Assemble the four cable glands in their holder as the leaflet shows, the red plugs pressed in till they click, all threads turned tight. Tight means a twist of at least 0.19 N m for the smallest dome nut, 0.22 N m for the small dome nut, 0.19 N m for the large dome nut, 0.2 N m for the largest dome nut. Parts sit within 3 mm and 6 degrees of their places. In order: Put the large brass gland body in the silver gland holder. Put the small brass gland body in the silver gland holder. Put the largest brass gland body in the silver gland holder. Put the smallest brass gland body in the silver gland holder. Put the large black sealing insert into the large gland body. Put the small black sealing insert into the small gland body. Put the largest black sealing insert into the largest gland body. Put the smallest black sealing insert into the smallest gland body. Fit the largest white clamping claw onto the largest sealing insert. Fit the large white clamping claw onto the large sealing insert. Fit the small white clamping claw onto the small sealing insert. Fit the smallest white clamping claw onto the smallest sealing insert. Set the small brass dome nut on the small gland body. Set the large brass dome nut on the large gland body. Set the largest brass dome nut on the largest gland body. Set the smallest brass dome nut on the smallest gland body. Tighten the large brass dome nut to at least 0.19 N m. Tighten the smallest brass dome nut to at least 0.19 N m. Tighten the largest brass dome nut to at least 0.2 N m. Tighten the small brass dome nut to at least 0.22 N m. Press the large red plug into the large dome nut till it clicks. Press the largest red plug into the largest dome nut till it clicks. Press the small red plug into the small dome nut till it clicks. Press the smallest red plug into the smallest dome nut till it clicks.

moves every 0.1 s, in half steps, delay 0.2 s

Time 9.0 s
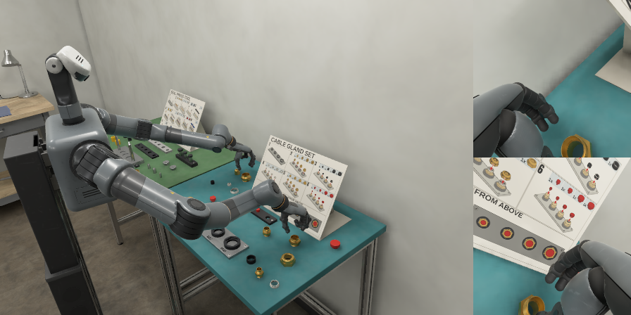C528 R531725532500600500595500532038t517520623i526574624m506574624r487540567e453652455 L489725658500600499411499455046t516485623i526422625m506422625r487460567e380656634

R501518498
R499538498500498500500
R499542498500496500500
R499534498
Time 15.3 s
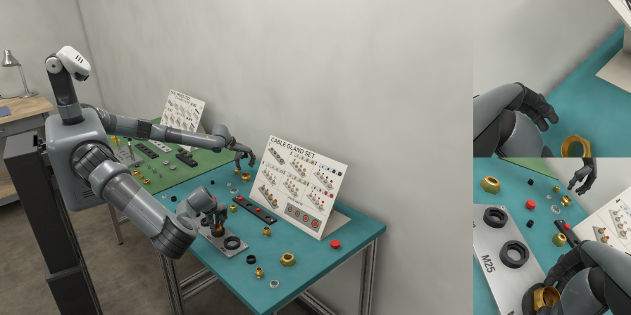C528 R458731552500600500541500591024t517526623i525567624m506567624r486542557e444657443 L489725658500600499411499455046t516485623i526422625m506422625r487460567e380656634

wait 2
Rt501509498i500496499m500496499
R498498499500502500500t500503500i500498500m500499500
Rt500499500i500501500m500501500
Rt500499500i500501500m500501500
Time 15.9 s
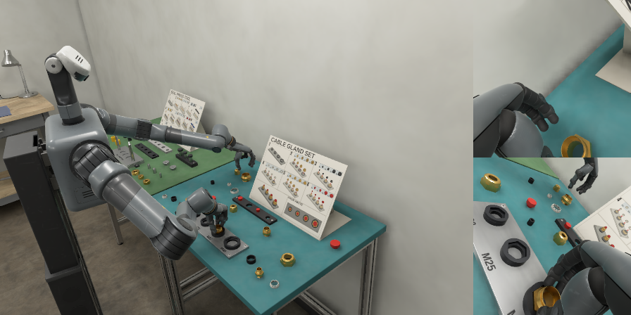C528 R458732552500600500541499591025t517526623i525567624m506567624r486542557e443658444 L489725658500600499411499455046t516485623i526422625m506422625r487460567e380656634

Rt500498500i500502500m500502500
R500496500500502500500t500498500i500502500m500502500
R500484500500504500500t500497500i500503500m500503500
R504470499500504500500r500499503
R521460498500506500500i500502500m500502500r500498506
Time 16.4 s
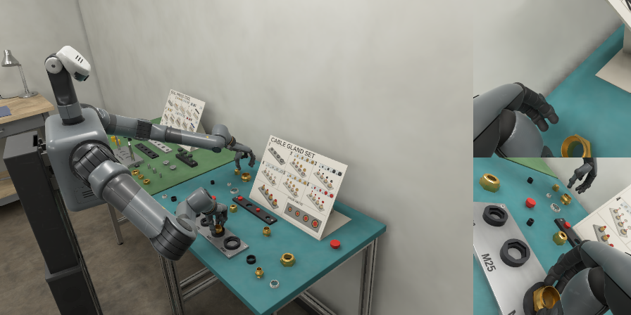C528 R458731552500600500542499591030t516523623i526569624m506569624r486542557e443658443 L489725658500600499411500455046t516485623i526422625m506422625r487460567e380656634

R540458497500508500500i500502500r500498506
R566466496500508500500m500501500r500499506e524462503
R585478493500506500500r500500504
R594488491499506502500r500500503
